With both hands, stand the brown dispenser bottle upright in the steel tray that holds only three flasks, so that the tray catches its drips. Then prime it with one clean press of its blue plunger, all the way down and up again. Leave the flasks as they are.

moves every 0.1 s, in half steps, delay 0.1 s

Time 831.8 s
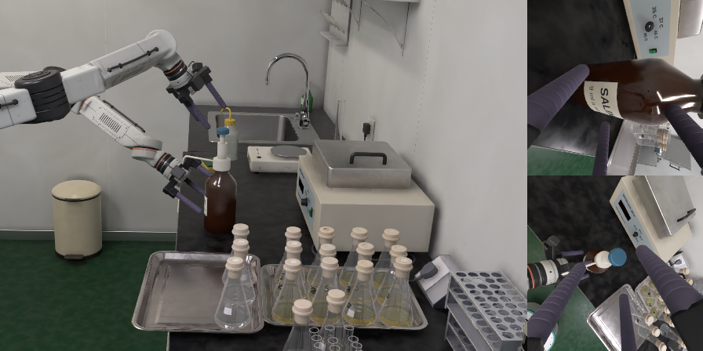C518 R466613722555580524573440532087e374580627 L468677727583550476549414487104e333609784

R504546498500504500500
R504556498500504498500
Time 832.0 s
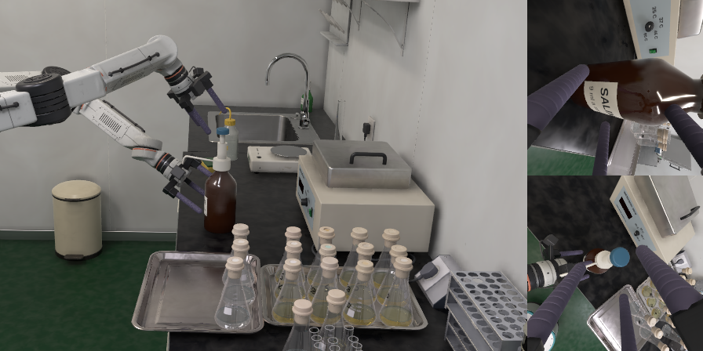C518 R466618722555580523574440531087e374581627 L468677727583550476549414487104e333609784

R504568498500504498500
R504572498
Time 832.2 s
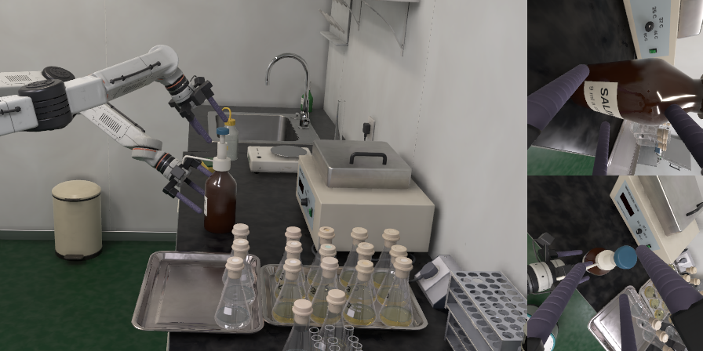C518 R467625723556580522574440530087e375585627 L468677727583550476549414487104e333609784

R504574500
R502572498
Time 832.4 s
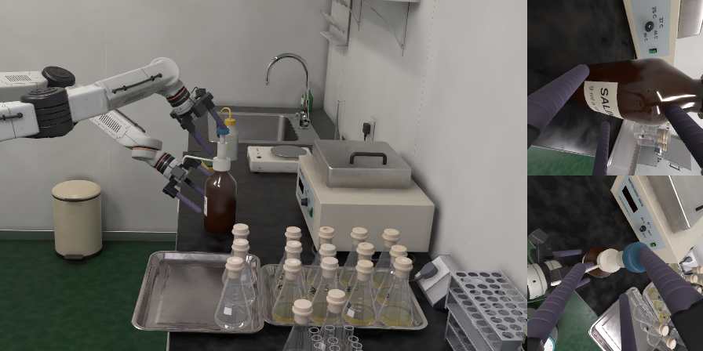C518 R468634723556580522574440529087e376589628 L468677727583550476549414487104e333608784

R502562498
R502550498
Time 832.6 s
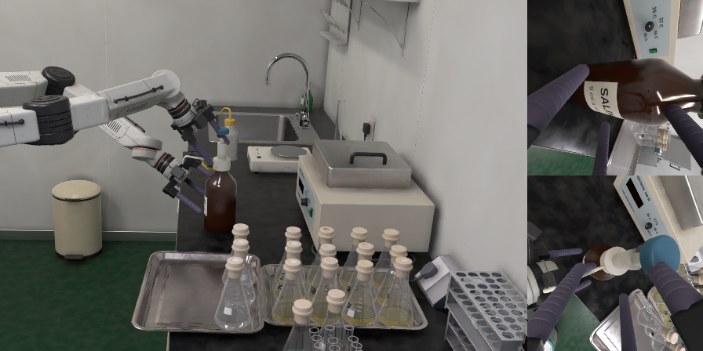C518 R469642723556580522574440530087e376594628 L468677727583550476549414487104e333608784

R498538498
R496526496500500500460
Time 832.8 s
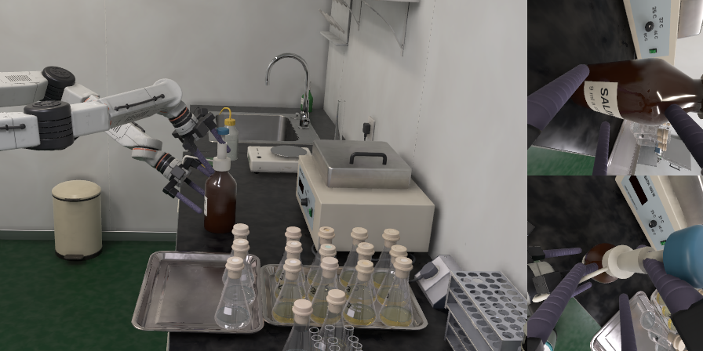C518 R470648723556580522574440529087e376597628 L468677727583550476549414487104e333608784

R496514496500500500460
R496506496502500500460
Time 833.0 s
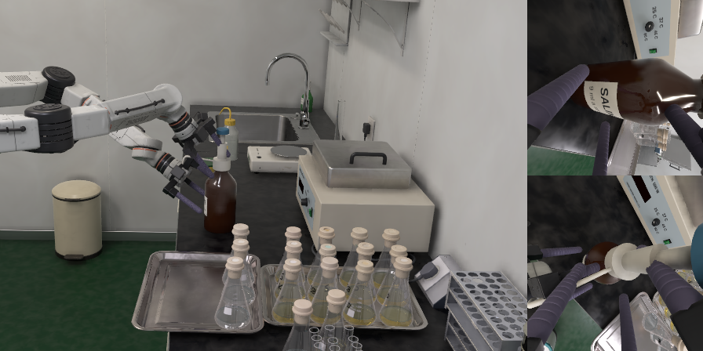C518 R470651723556580521574440529082e376599629 L468677727583550476549414487104e333608784

R496500496502500500475
hold
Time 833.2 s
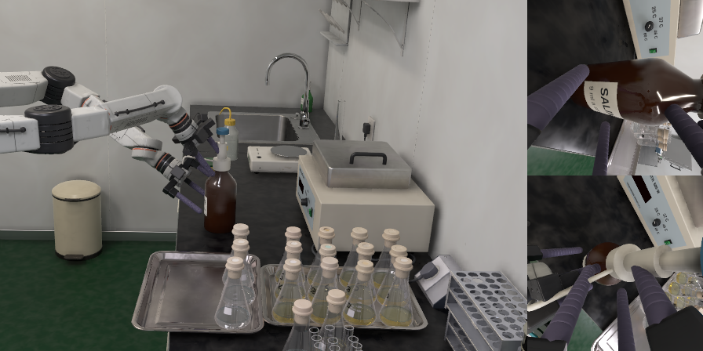C518 R470651724556580522574440529060e376599628 L468677727583550476548414486104e333608784

hold
hold
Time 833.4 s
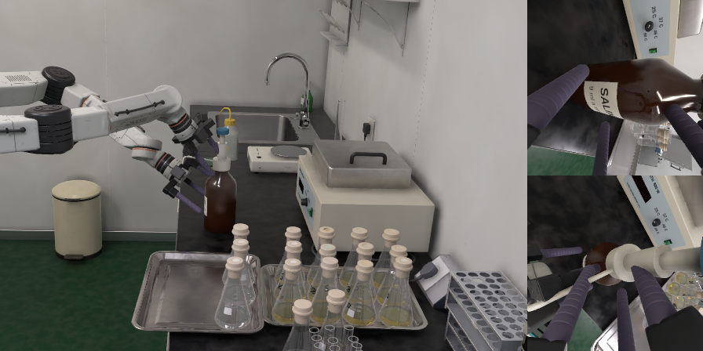C518 R470651724556580522574440529059e376599628 L468677727583550476549414486104e333609784

hold
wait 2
R496490496 L496484498
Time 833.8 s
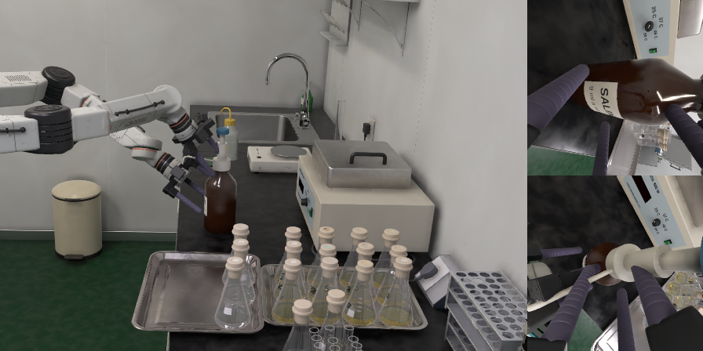C518 R470651724556580522574440529059e376599629 L468677727583550476549414486104e333609784

R496476496 L496472498
R496458496 L498452498
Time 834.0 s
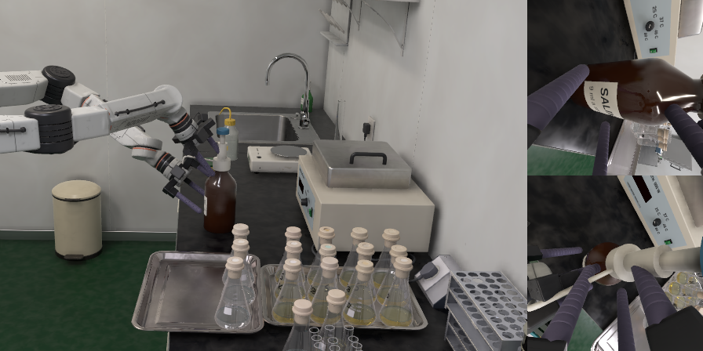C518 R470651724555580522575440529059e376599629 L468677727582551476549414486104e333608784

R494444494 L498440496
R492450494 L496444496
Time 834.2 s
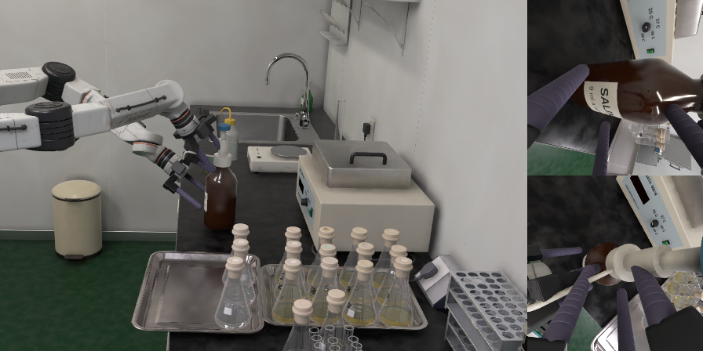C518 R470646724555580522575441529059e376597629 L469672727582551476550414486104e333605784

R494464496 L496460498
R496480496 L498476498
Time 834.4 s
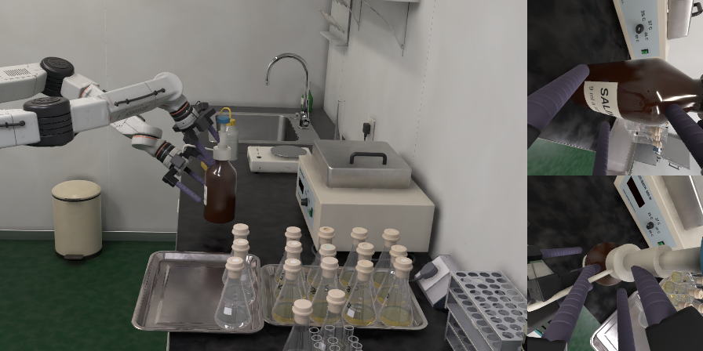C518 R470642723555580522575440529059e376595629 L468668727582551476549414486104e333601784

hold
hold
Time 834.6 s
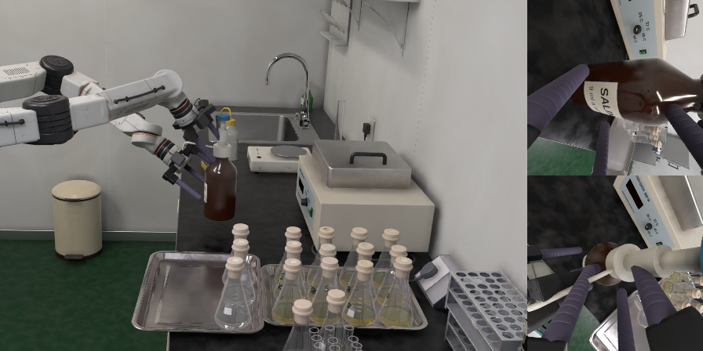C518 R470641724555580522575440529059e376594629 L468667727583551476549414486104e333600784

hold
L496488498
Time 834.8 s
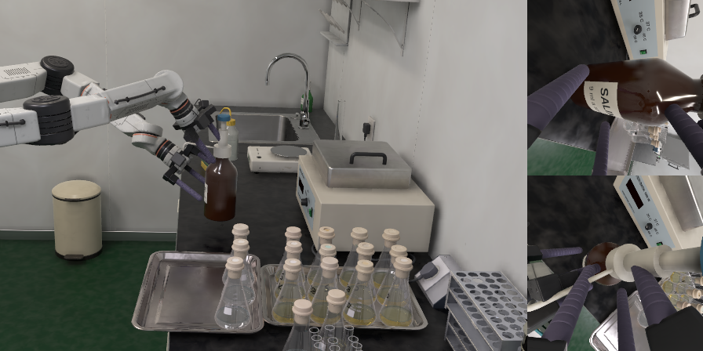C518 R470641724555580522575440529059e376594629 L468667727582551476549414486104e333600784

hold
hold
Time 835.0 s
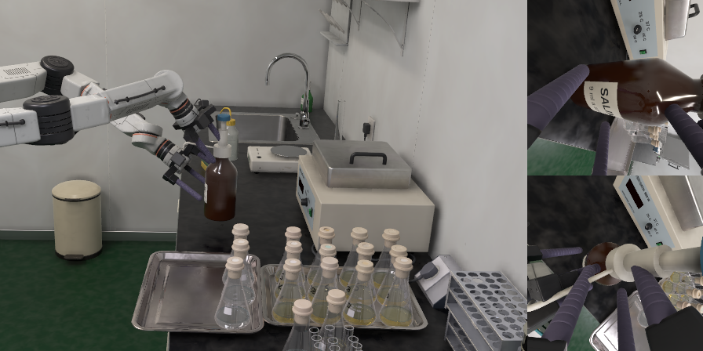C518 R470641724555580522575440529059e376594629 L468667727583551476549414486104e333600784

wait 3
R494494496
hold
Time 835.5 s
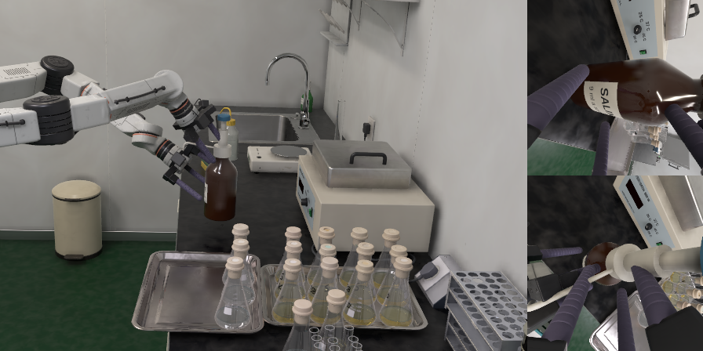C518 R470641724555580522575440529059e376594629 L468667727583551476549414486104e333600784

R494494492 L496488494
R489494475500504498500 L493488476500504496500
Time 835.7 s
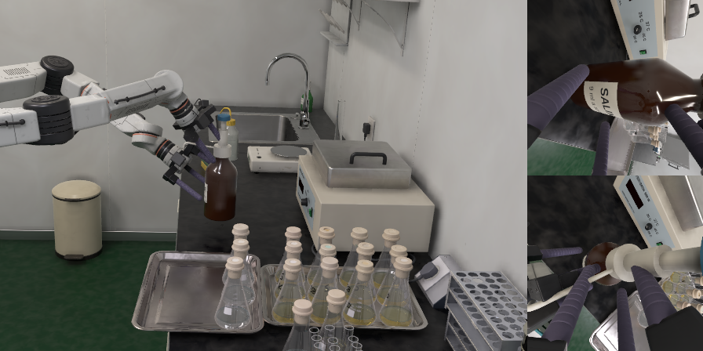C518 R470641724555580522575440529059e376594629 L468667727583551476549414486104e333600784

R484492455500508498500 L488488457500508496500
R481492435500512500500 L483486437500512498500
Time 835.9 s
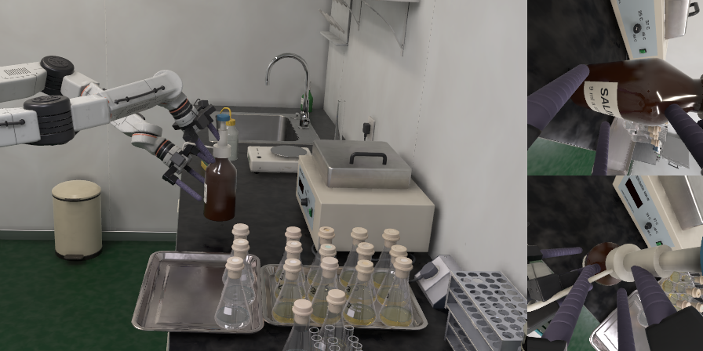C518 R469641722556580521575440528059e377593626 L468667725582551475549414486104e333600784

R478492423500516500500 L481486427500514498500
R476490413500518500500 L480486415500518496500e521508485
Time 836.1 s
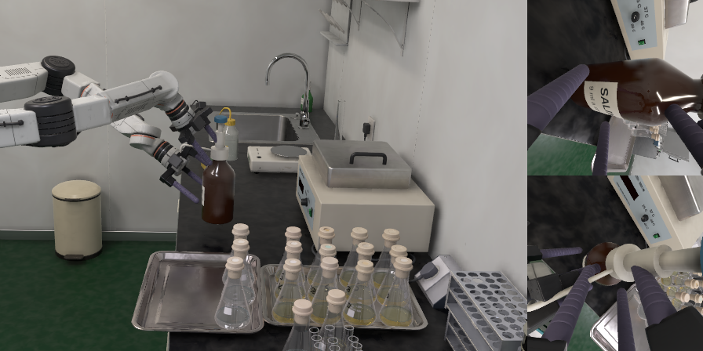C518 R468640715557580519576440525059e380592618 L467667719581551471549414484104e334599783

R473492401500520500500 L477486403500520496500
R475492393500522500500 L479486395500522496500
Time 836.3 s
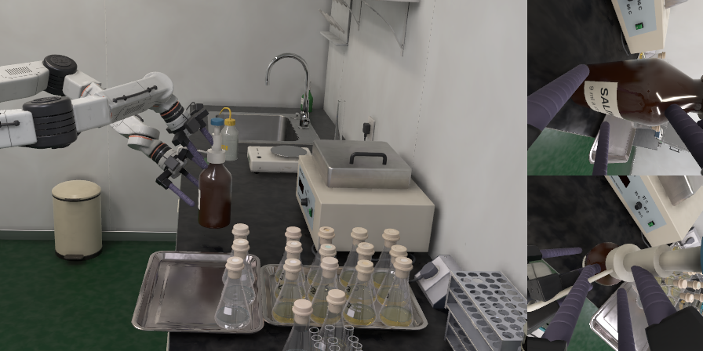C518 R466640706559580515577440519059e383589608 L465666709579551466547414480104e337599782

R477492389500524502500 L481488391500524496500
R479492387500526502500 L483488389498526496500
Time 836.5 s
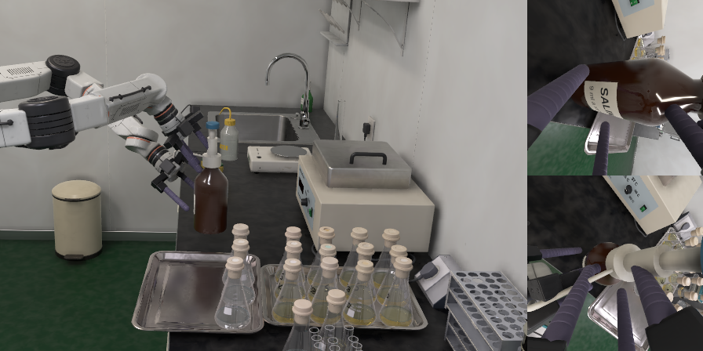C518 R464640694560579510578439513059e384586597 L463666698576551459545414476104e340598779

R483494389500526500500 L487488391498526496500
R487496389500526500500 L491490390500526496500
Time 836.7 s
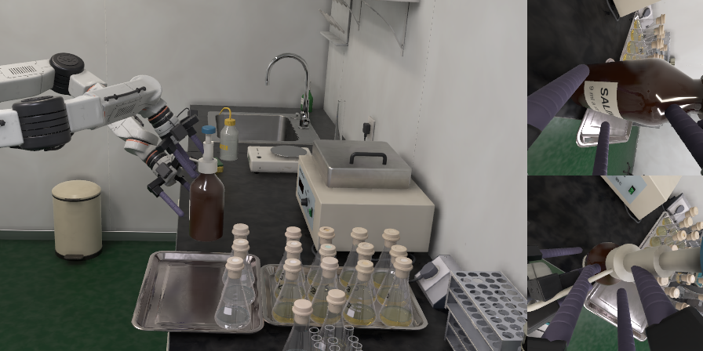C518 R462639681560580503580440505059e385584588 L461665685571551452543414472104e345595774

R489494388500526502500 L493490390500526498500
R493494390500524500500 L497490392498524498500
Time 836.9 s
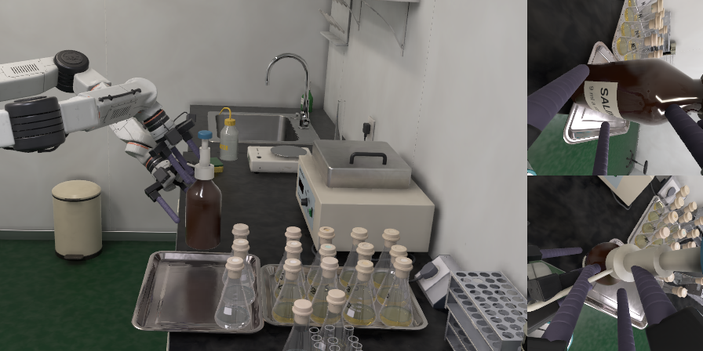C518 R461639669560580497580439497059e384582579 L461665673566551445539414468104e351591767

R495494396500524500500 L501490396498524496500
R499494400500524500500 L505490400498524496500
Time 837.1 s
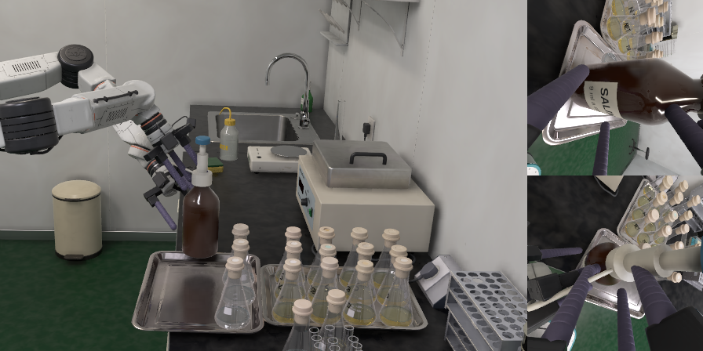C518 R461639657560580492579440489059e383581572 L461665661560551438536414464104e358586758

R501494400500526500500 L507488402500524498500e545476392
R503502404500524500500 L509496403500524498500e539494394
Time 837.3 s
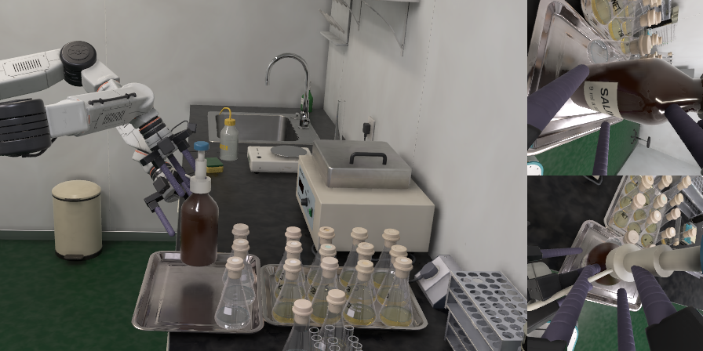C518 R461639645559580486577440481059e381580565 L462665649554550432532414461104e363582747

R506516418500522500500 L510510417498520496500e532520412
R505528442498516502500 L509524439498514496500e525538435
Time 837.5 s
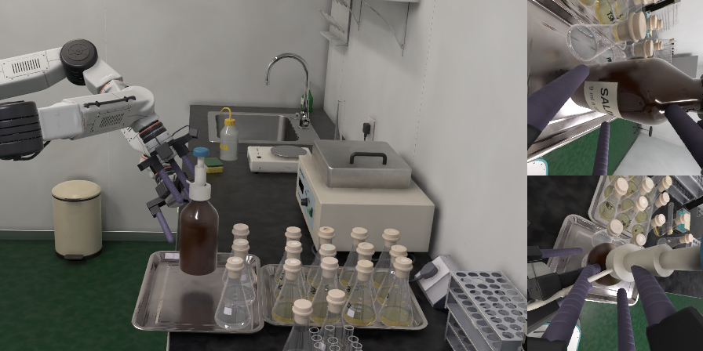C518 R462640634557580481575440473059e379580560 L463666638546551428528414457104e367579735

R501536474 L505532472
R496534496498502500500 L500530496498500496500
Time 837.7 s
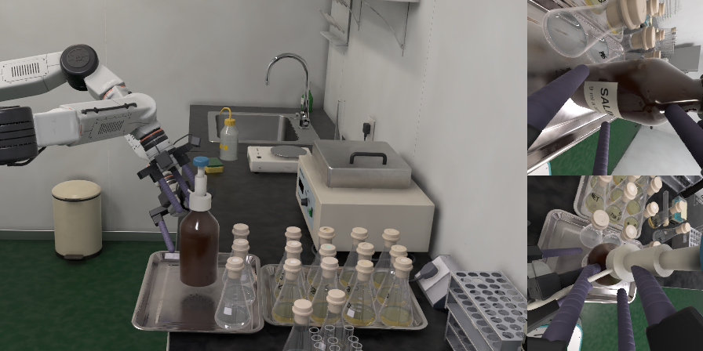C518 R463643627556580477574440469059e379582556 L465670630541551425525414456104e370582727

R494528504 L494522506
R496516504500502500521 L494512506498498498512
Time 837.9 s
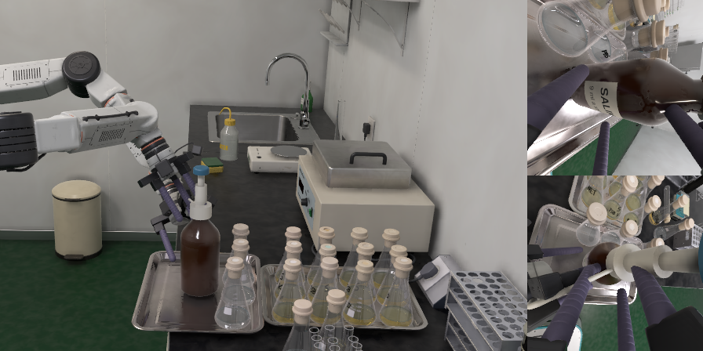C518 R464648626555580476574440468059e379584556 L465674629541551425525414455104e371587726

R496508500 L496502502
L496500502
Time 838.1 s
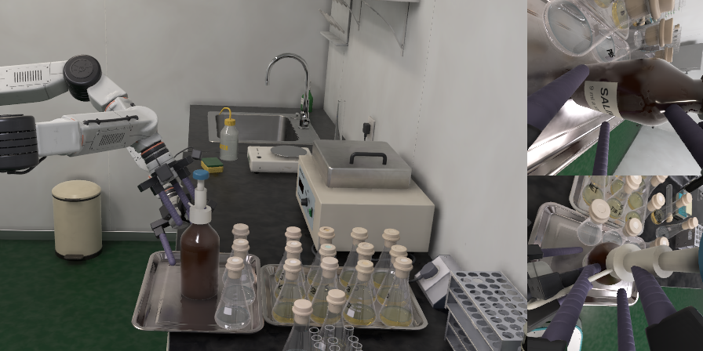C518 R463650626555580477573440468059e379585556 L465676630541551425525414455104e372588726

hold
R498506500 L498504502
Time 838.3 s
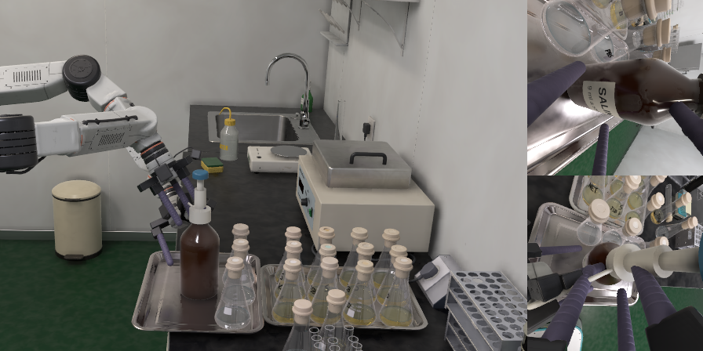C518 R463650626556580476573440468059e380585556 L465676630542550425524414456116e372589726

hold
hold
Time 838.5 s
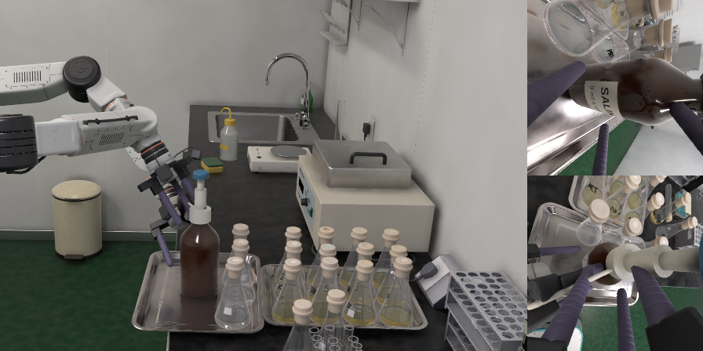C518 R464650626556580476573440468059e380585557 L465676630542550425524413456116e372590727

R498500500500500500500
hold
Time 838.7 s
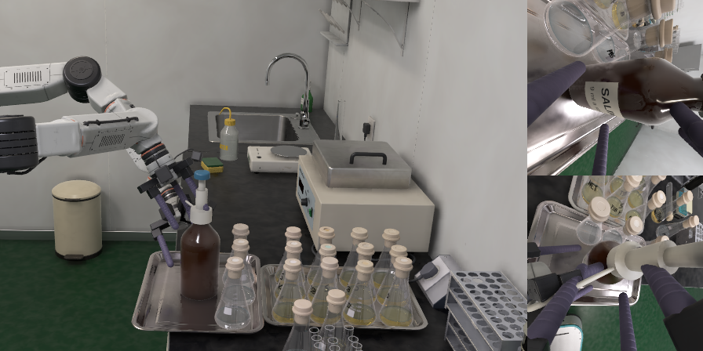C518 R463651626555580476573440468080e380586557 L465677630542550425524413456116e372590727

hold
hold
hold
